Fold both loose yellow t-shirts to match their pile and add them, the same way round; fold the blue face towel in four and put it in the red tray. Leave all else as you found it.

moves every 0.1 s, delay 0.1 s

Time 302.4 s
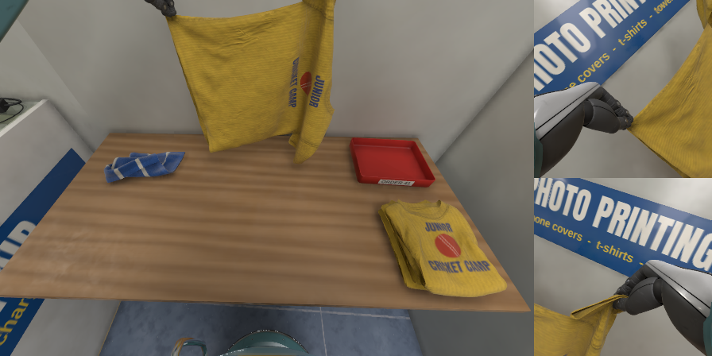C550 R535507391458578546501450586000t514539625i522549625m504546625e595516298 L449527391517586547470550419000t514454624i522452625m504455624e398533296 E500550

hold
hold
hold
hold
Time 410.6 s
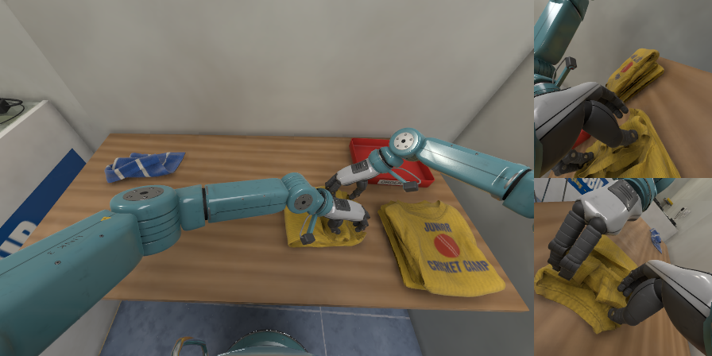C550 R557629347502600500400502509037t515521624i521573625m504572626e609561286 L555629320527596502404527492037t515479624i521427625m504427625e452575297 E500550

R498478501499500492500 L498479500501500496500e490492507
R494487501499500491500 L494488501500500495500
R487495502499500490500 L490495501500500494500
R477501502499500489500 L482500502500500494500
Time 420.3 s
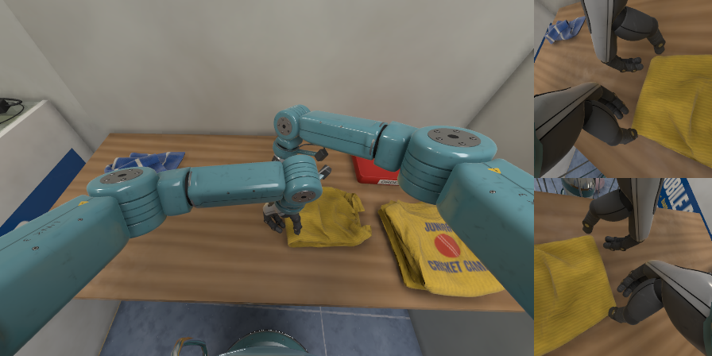C550 R515625350536591522423542452033t515523624i521571625m504571625e563554307 L515626318536591478577458452032t515477625i521429625m504429625e446569301 E500550

R500501500
R500504500 L500504501
R500508501 L500508501
R500512501 L500512501
R500514501 L500513501
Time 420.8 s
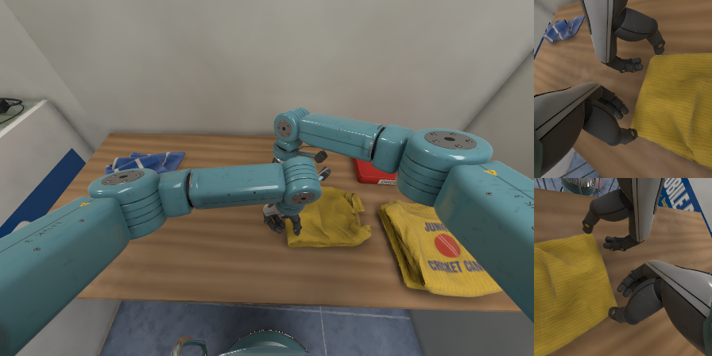C550 R515629351536591522423542452033t515523624i521571625m504571625e562556306 L515629319535591477577458452032t515477625i521429625m504429625e446570301 E500550

R500514501 L500514501
R500514501 L500514501
R499513501 L499513501
R499511501 L500512501
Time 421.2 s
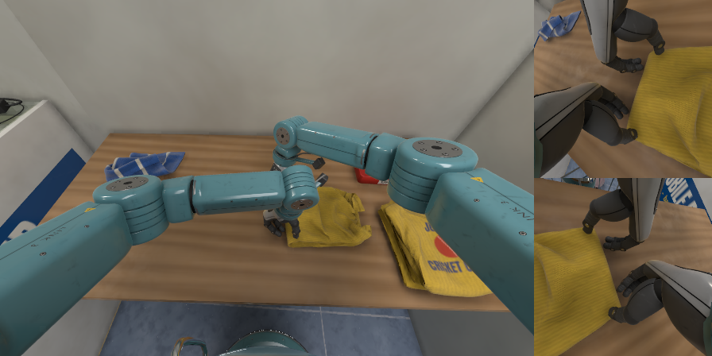C550 R515635351536591522423542452033t515523624i521571625m504571625e559559305 L514634319535591477577458452032t515477625i521429625m504429625e447573299 E500550

R500506501
L500502500
L500500500
hold
Rt500502500i500498500m500498500 Lt500496500i500502500m500502500
R501500501t500505500i500495500m500495500 L501500500t500494500i500505500m500505500
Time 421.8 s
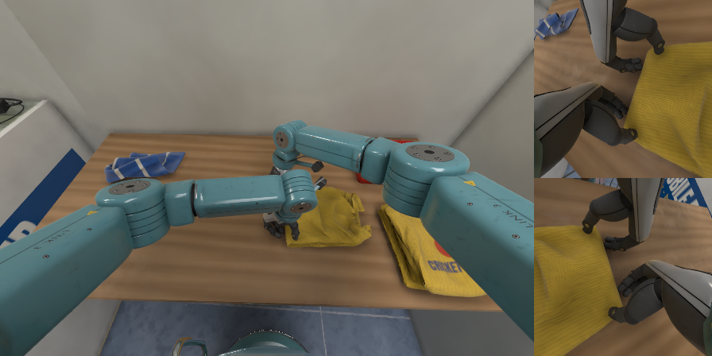C550 R515636351536591522423542452033t515523624i521571625m504571625e558560305 L514636319535591478577458452032t515477625i521430625m504429625e447573299 E500550

R502500501i500495500m500495500 L502499499t500494500i500505500
R502500501t500504500i500495500m500495500 L503499498t500494500i500505500m500505500
R502499501t500504500i500495500m500495500 Lt500495500i500505500m500505500
R502499502t500504500i500495500m500495500 L502500499t500494500i500505500m500505500
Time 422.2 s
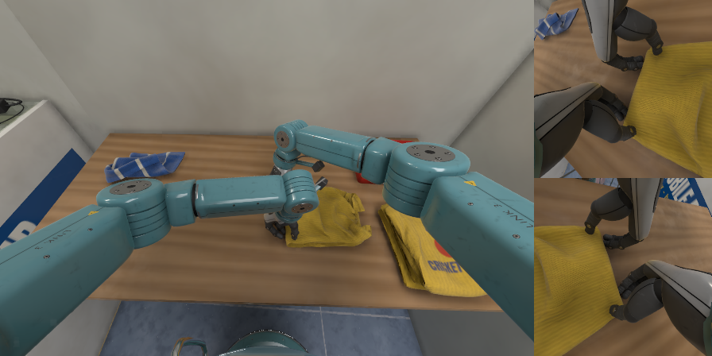C550 R515636352536591522423542452022t515528624i521565625m504565625e559560305 L515636319536591478577458452019t516470625i521435625m504435625e448573299 E500550

R502499502t500504500i500494500m500495500 L502500499t500494500i500505500m500505500e502496501
R502500501t500504500i500494500m500495500 L502499498t500494499i500506500m500505500
R502500501t499504500i500494500m500495500 L502499499t499494499i500506500m500505500
R503500501t499505500i500493500m500495500 L502500498t499494500i500507500m500505500
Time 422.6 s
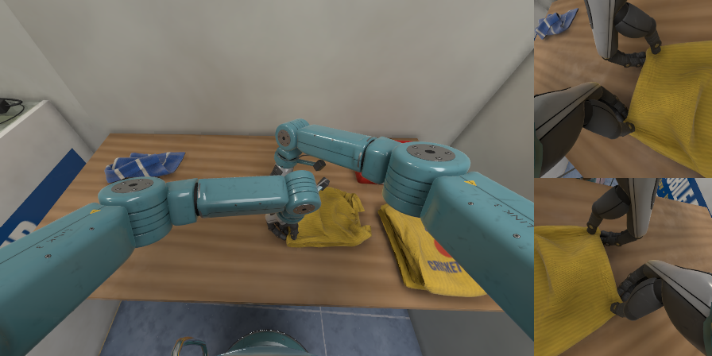C550 R516636352536591522423542452011t516532625i521559626m504558625e559560305 L516636318536591478577458452007t516463625i521441626m504441625e449573299 E500550

R503499502t500505500i500493500m500495500 L502500498i500507499m500505500
Rt500506500i500492499m500494500 L503500498t500494500i500508499m500505500
R502500502t500506500i500491498m500494500 Lt500492499i500509498m500506500
Rt500507499m500494499 L502500499t500497498i499504498m500506499
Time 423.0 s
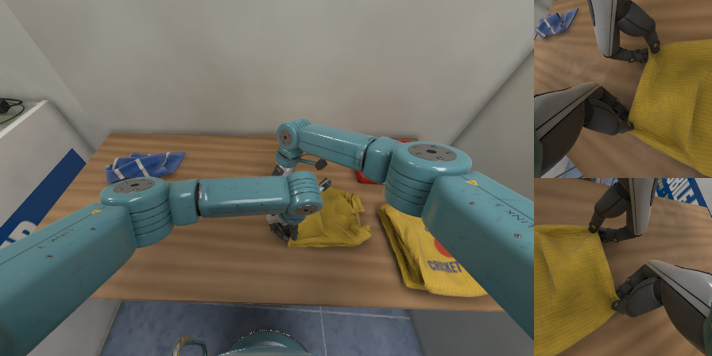C550 R517636353536591522423542452003t515535625i522554627m504553626e559560305 L517636318535591478577458452001t515461626i522444627m504446626e450573299 E500550

R501500501t500510497i499491497m500496498 L501500499t500497498m500507499
Rt502524491i497482493m500492495 Lt501482494i498514495m500505497
Rt503536483i496474488m501488493 Lt503469487i498523491m501508494
Rt504540479i496472485m501486492 Lt504459479i497530486m501511492
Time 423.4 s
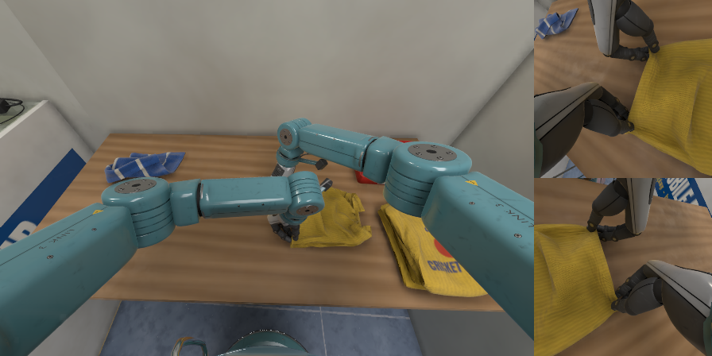C550 R517636353536591522423542452001t515536626i520552626m504551626e559560305 L517636318535591478577458452000t516461626i521445627m504450626e450573299 E500550

Lt504460479
hold
hold
R502493500 L501493500
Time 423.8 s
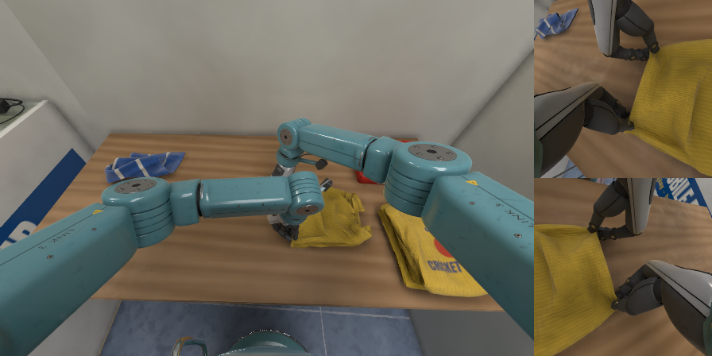C550 R517636353536591522423542452000t516536625i522552626m506552626e559560305 L517636318536591478577458452000t517461626i522446627m507450625e450573299 E500550

R503486500500500501500e510490503 L503486500
R505481500499500502500e513487504 L505481500501500501500
R505478500 L506479499501500502500
R507476500499500502500 L507477500501500502500e508484507
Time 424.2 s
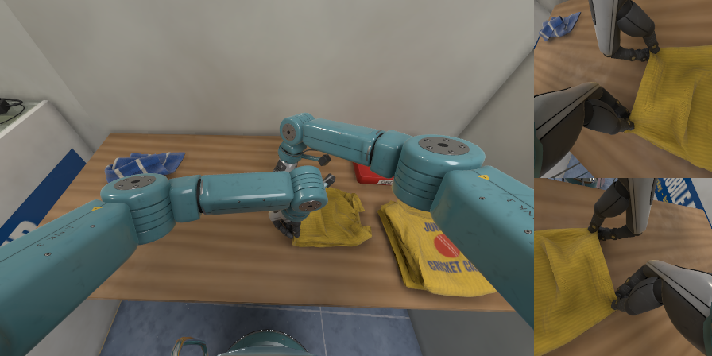C550 R518631353535591522422541452000t516536625i522552626m506552626e563557306 L518631318535591478577459451000t517461626i522446627m507450625e451571300 E500550

R507475500499499502500 L508476500501500502500e509478508
R509475501498499502500 L509476500501500502500e511480507
R509476501498500502500 L509476499501500502500e512484504
R509477500498500502500 L509477499501500502500e513482504
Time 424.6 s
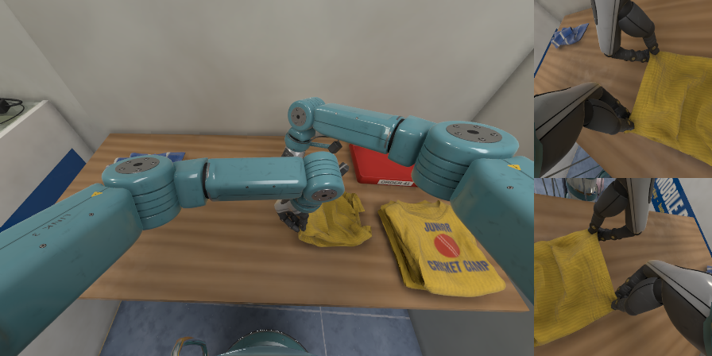C550 R522620353532592520422538451000t516537625i522552626m506552626e570551307 L522620318532593480578462451000t517461626i522446627m507450625e456562303 E500550

R509477500499500502500 L510478500501500502500e513478504
R509480500499500502500 L509482500501500502500e512482502
R508484501499500502500 L508485500501500502500
R505490501 L505491500
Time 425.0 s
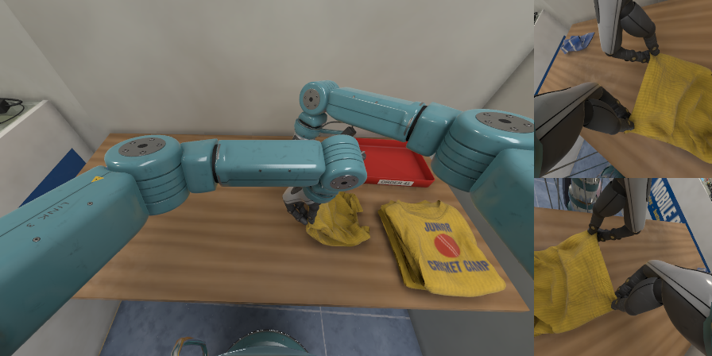C550 R526611353530594519420535451000t516537625i522552626m506552626e575547307 L526611318529594482580465450000t517461626i522446627m507450625e461554304 E500550

hold
hold
R500500500
hold
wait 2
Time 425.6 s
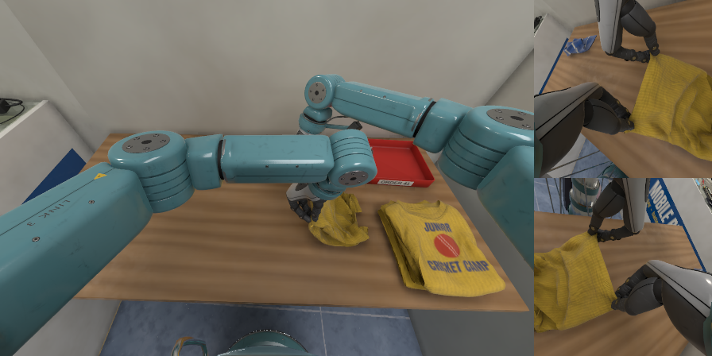C550 R527610353529594518420535451000t516537625i522552626m506552626e576547307 L526610318529594482580466450000t517461626i522446627m507450625e461554304 E500550

R501490500499501501500 L501490500500501500500e501489503
R502480500 L503480500501501501500e503479504
R503475501499501501500 L504474500501502502500e505475503
R502474501499501502500 L504474499501502502500e506477501
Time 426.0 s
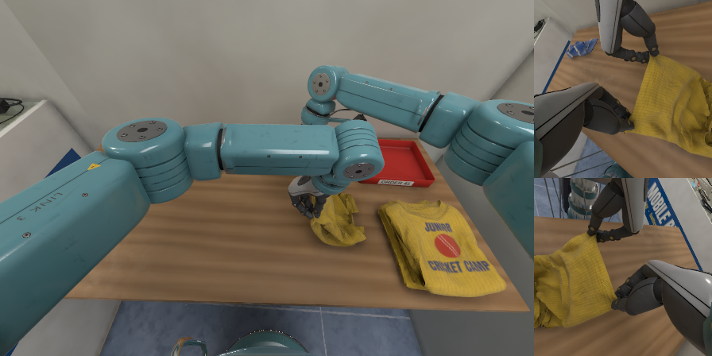C550 R527603353528594517419533451000t516537625i522552626m506552626e577543307 L527603318527595482579468449000t517461626i522446627m507450625e463547305 E500550

R503473501499502502500 L503473500e505474501
R504472501499502502500t504539480 L503472501501502501500e505470501
R505472501499502502500 L502472501501502502500e505470500
R505472502499502502500 L502472501501502502500e505475498
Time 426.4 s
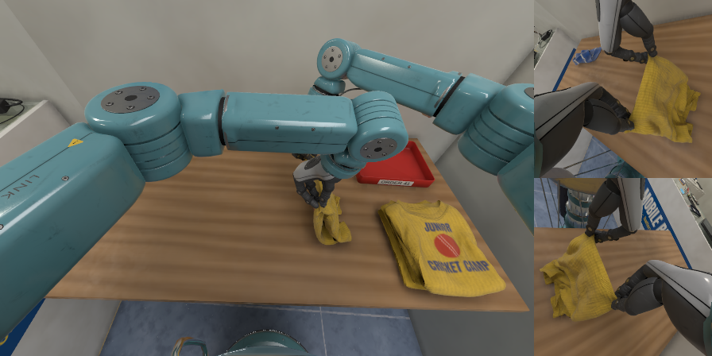C550 R529591353526595515417530453000t516537625i522552626m506552626e580538307 L528591318525595483579470446000t517461626i522446627m507450625e465535305 E500550

R506473502498501502500 L502473502501502502500e505477497
R506474502498502502500 L502474502502503502500e505475496
R507478503499505502500 L501477502502505502500e503479497
R508478504499508503500 L500478503502508502500e501481497
